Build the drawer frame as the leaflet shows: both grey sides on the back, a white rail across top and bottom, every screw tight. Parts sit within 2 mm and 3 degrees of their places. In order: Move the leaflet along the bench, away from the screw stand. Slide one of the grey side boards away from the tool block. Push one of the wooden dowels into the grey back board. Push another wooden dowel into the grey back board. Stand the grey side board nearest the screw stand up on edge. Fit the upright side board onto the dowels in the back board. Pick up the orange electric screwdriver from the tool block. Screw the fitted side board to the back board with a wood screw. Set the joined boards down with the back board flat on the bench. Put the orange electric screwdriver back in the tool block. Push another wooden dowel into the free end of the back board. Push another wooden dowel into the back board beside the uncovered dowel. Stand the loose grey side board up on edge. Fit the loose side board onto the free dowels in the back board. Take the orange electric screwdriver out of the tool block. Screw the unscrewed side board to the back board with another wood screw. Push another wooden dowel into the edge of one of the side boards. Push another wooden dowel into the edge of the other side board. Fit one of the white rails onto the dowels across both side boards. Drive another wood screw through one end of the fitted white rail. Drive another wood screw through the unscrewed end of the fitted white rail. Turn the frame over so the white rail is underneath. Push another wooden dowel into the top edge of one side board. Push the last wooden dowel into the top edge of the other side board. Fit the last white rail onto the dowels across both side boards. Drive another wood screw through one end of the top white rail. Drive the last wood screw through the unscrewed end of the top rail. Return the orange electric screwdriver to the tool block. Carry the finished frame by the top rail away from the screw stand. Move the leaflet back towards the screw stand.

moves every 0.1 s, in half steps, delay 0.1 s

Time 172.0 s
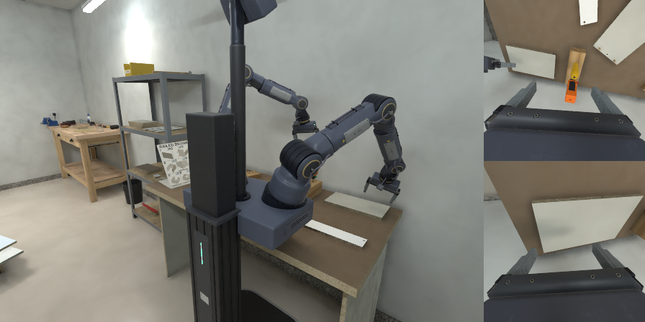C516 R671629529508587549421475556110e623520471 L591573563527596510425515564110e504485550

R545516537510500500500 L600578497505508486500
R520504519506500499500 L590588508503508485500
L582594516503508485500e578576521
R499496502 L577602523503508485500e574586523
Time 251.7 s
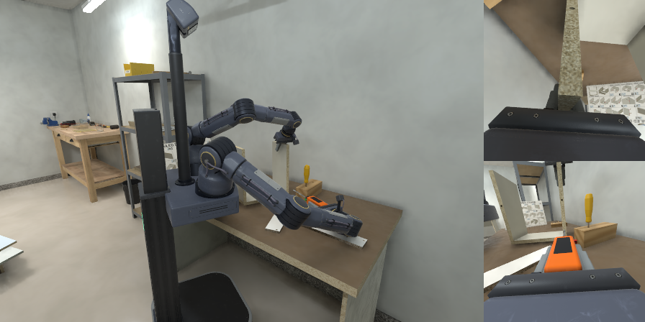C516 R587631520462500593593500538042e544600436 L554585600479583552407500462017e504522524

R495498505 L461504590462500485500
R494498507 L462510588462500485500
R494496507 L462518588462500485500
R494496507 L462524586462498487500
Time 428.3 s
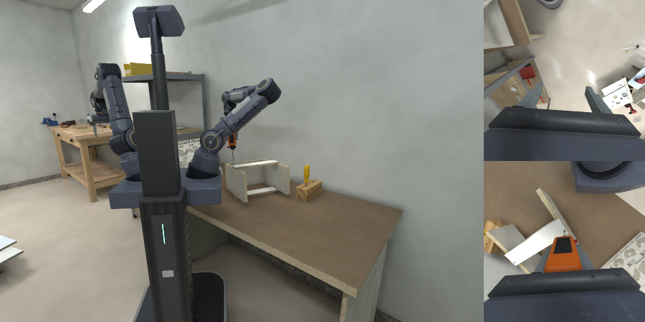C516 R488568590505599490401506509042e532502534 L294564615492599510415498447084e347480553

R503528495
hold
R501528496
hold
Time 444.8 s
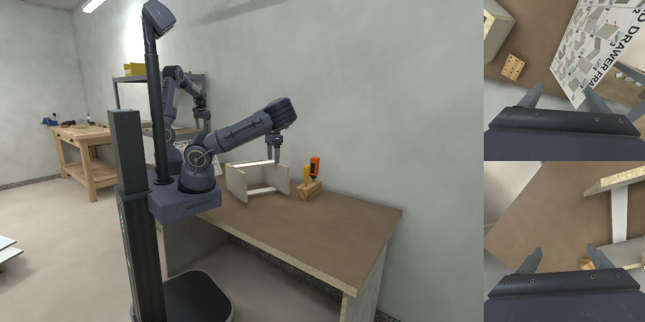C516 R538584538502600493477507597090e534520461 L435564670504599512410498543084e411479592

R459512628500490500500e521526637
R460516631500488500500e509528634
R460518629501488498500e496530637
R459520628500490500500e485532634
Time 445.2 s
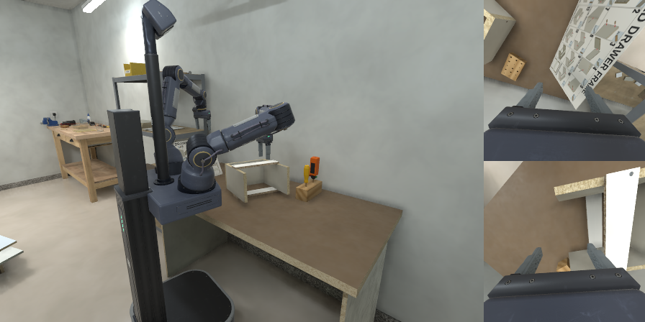C516 R530587566503600492469508595090e539525489 L435564670504599512410498543084e410479592

R462524621500490500500e474534629
R464526616500490500500e465532620
R472522589501492498500e466526592
R481514560501494498500e474520561
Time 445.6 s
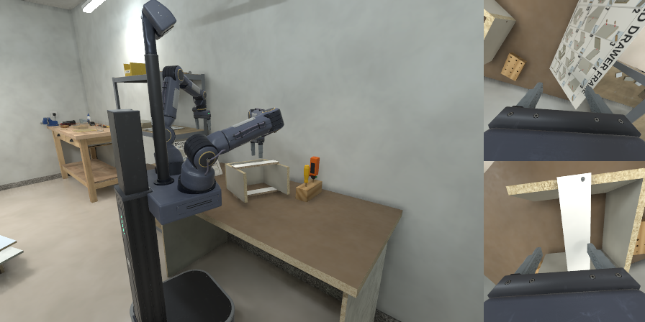C516 R522593591503600491463510592090e534532516 L435564670504599512410498543084e410480592

R492506527
hold
R501498498
hold
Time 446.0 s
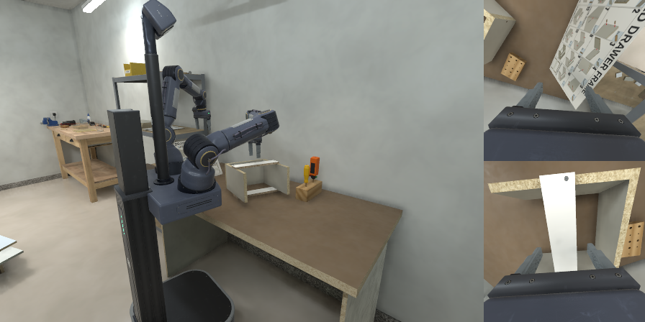C516 R520594597504599491461510592090e530534524 L435565670504599512410498543084e410479592

hold
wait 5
L503496495
hold
hold
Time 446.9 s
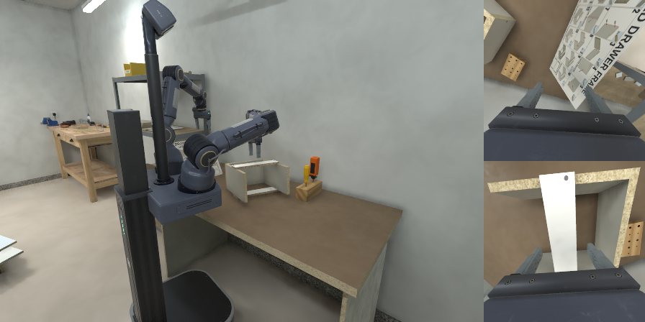C516 R520594597504600491461510592090e530534524 L435564670504599512410498543084e410479592

hold
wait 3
R505522494
R509546491501502503494
R507560490
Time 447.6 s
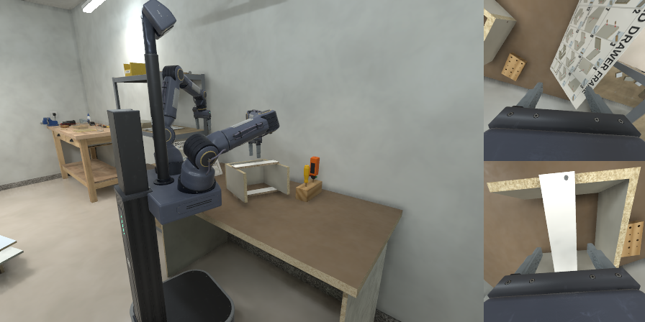C516 R520596596504600491461510592090e530535524 L436564670504599512410498543084e410479592

R504560491e511532496
R502554492e509534500
R502546492
R500526496
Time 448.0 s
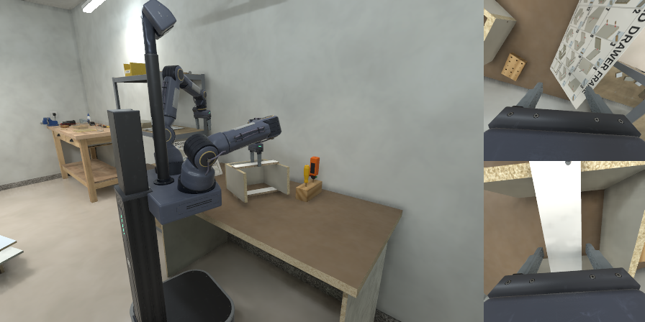C516 R522608595503600491462509592084e533541523 L436564670504599512410498543084e410479592

hold
hold
R499498497500500500460
R499498497500500500460
R499498497500500500460
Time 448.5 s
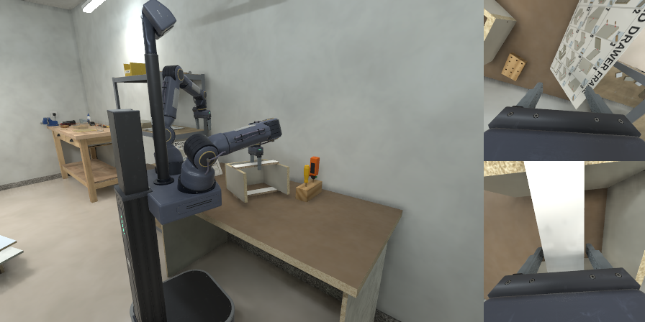C516 R522612595503600491462509592084e533543523 L436564670504599512410498543084e410479592

R499498497500500500460
R501498498500500500460
R501498498500500500490
R501496498500500500490
R501484498500500500490
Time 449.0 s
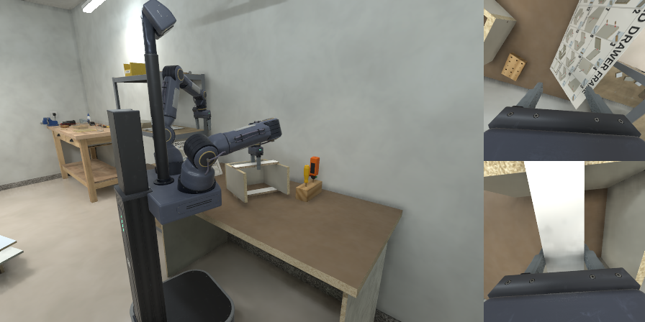C516 R522612595503600491462509592066e533543523 L436564670504599512410498543084e410479592

R501470498
R499456497 L500498496
R496448500504500500500
R496452500
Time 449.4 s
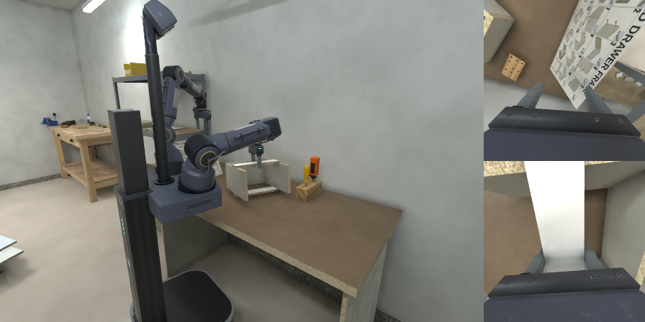C516 R522609594503599488462512592066e532541524 L436564670504599512410498543084e410479592

R498446499
Re503496495
R499476502
hold
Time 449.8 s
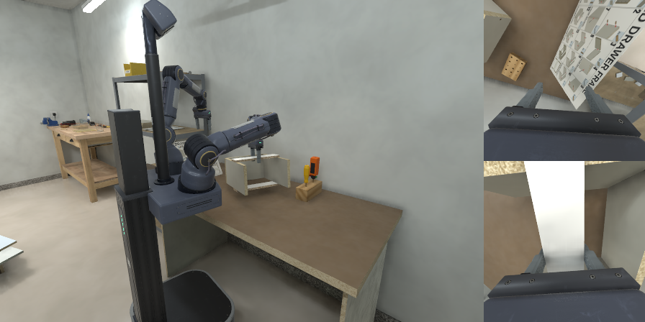C516 R522601595504599490462511592066e532537523 L436564670504599512410498543084e410479592

hold
R498488499505500503500
hold
R503486484505500503500
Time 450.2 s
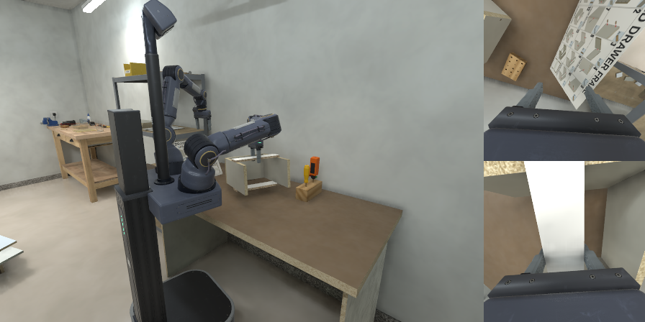C516 R522602595504599490462511592066e532538523 L436564670504599512410498543084e410479592

R510486459505498503500
R518486431504496502500
R520486414502496501500
R520486408502496501500e526484415
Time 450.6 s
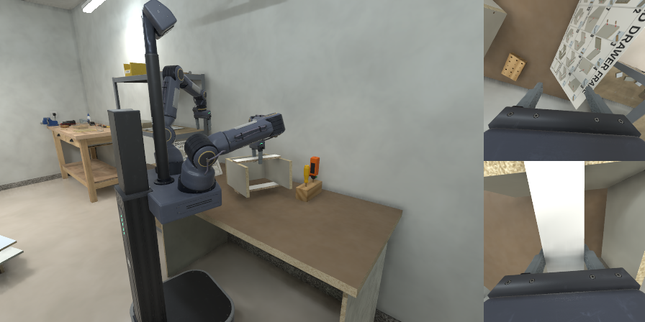C516 R524601587503600492460509591066e536536515 L436564670504599512410498543084e410479592

R522486404504496502500e524490410
R526486406504496502500
R526486404504496502500
R528486405501494503500e505486408
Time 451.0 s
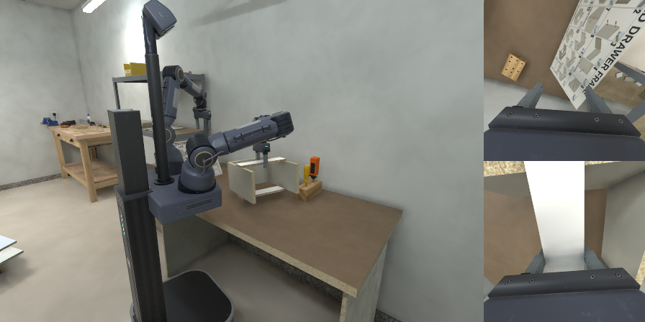C516 R529601568504600492457509590066e541533496 L436564670504599512410498543084e410479592

R528486410501496503500e500492414
R534488412504496502500
R537488411504496500500
R539488410502496501500e483492417
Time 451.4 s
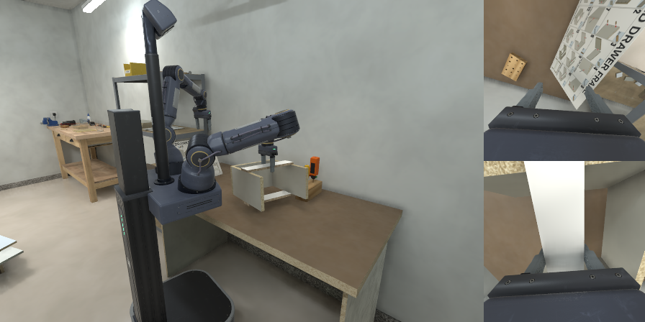C516 R536601548504600492452508588066e541530475 L436564670504599512410498543084e410479592

R540488413501496503500
R544490414502496501500
R546488415502496501500
R546488415502498501500e473500435
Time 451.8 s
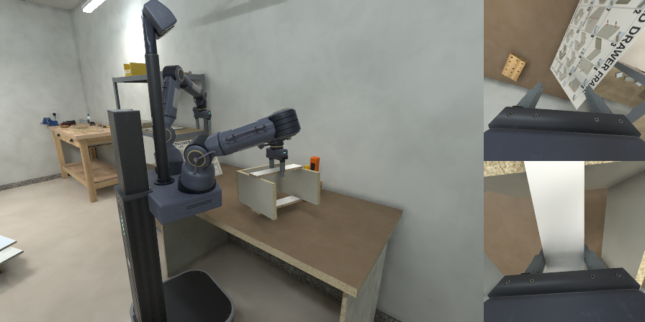C516 R546601529504600492448509585066e537528457 L436564670504599512410498543084e410479592

R545490417504496502500
R543492421504496500500
R541494424502498501500
R530504444501500503500e484510468
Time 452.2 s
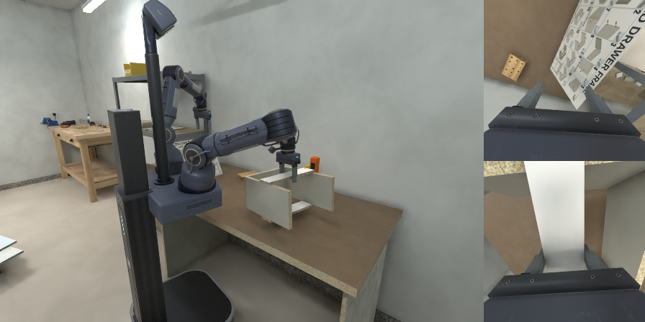C516 R556601512505600493444509582066e530527442 L436564669504599512410498543084e410479592

R513522471e499524484
R501530494504500502500
R495522502
R494510504
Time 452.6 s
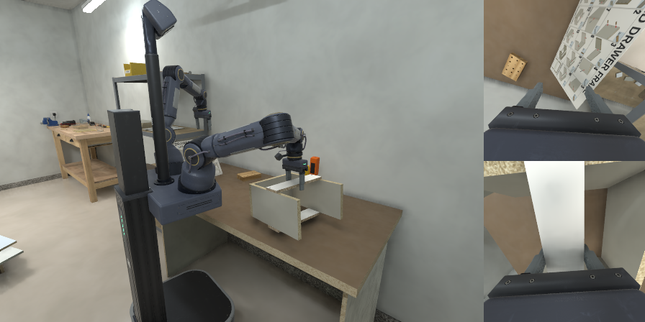C516 R561607503506600492444510582066e529530438 L436564669504599512410498543084e410479592

R495506502
R497502503
hold
hold
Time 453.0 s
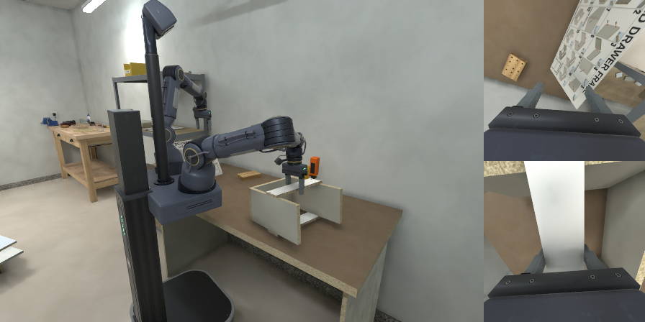C516 R561612504505600492444510582066e530533438 L436564669504599512410498543084e410479592

hold
hold
R496488500
R496490500
R496490500
R496490500
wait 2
R497488501
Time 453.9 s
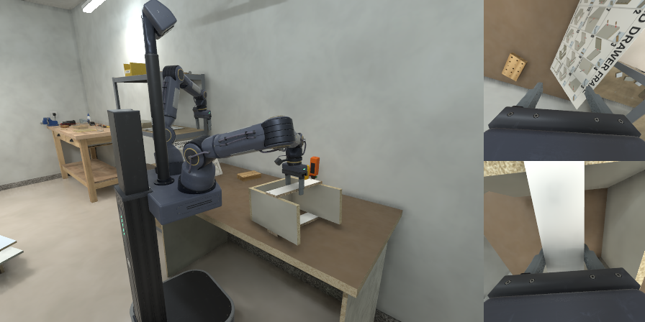C516 R560612504505600492444509582066e530533438 L436564669504599512410498543084e410479592

hold
hold
hold
R497498501500500500522
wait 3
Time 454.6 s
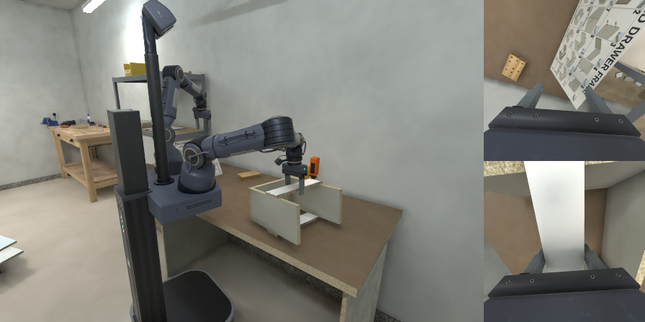C516 R561612504505600492444509582076e530533438 L436564669504599512410498543084e410479592

hold
hold
R496490498 L491498500498502499466
R496466500 L472498505492508494500
R496440500500502500500 L445502510484514488500
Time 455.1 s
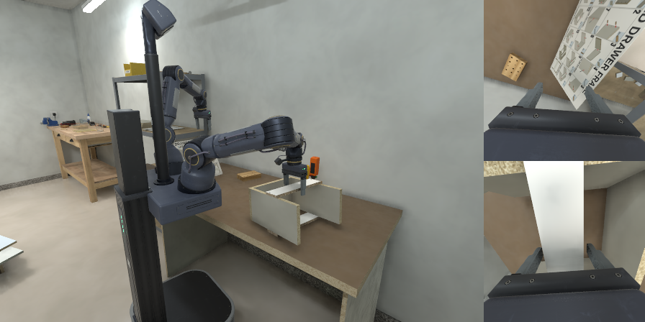C516 R560611504505600492444509582088e530532438 L436564670504599512410499544084e410480592

R496420498501508498500e481460498 L416508516475520482500
R504416491503522497500e475460493 L401514518468526479500
R518422475505546494500e467458485 L397522519467528476500
R530430463508562493500e464458483 L402532517469528472500
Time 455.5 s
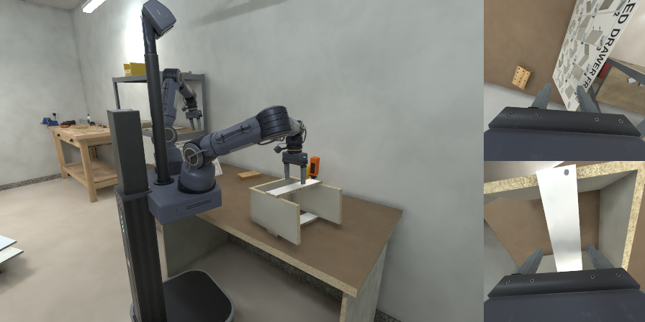C516 R561596503505600493450509586088e526524437 L420566672516598494418517555050e407484602

R533432456510570492500e461458484 L412546515471526471500
R534432454510572492500e460460486 L427552510476522476500
R534432454510572492500e462462491 L449544505484516482500
R536434455512570492500e467464496 L471530500490510489500
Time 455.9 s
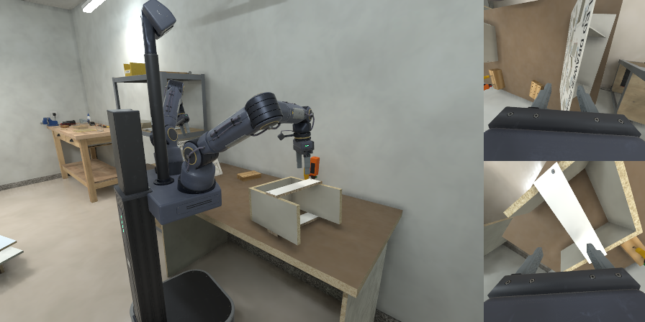C516 R568582495509600497497504600088e517515433 L402575676531590469435544562050e404499622

R533436456511568494500e470468499 L487514499495504496500
R529442461511560496500e477472503
R522458471508544497500e483480503
R514474480506528496500e490488502 L499498497500500500500
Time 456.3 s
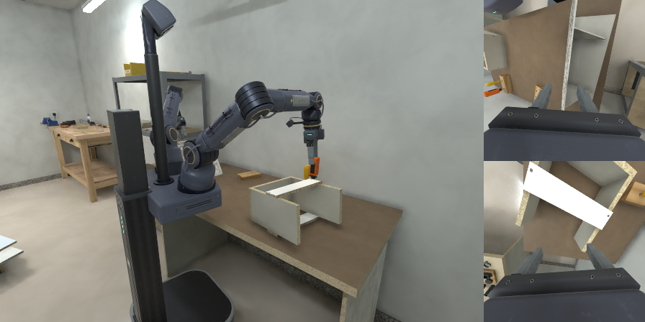C516 R575568486512599500545495589088e511508433 L399579676535586463441551563050e402504627

R505488489
R500494496501504498500
hold
R498500499
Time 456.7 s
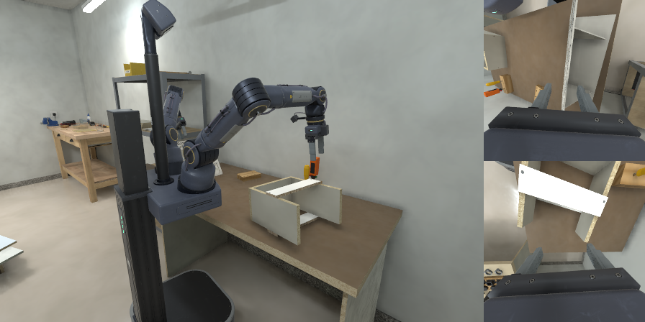C516 R577565484514599501556492582088e509506433 L399579676535586463441551563050e402504627

hold
hold
R501500498 L497498501
hold
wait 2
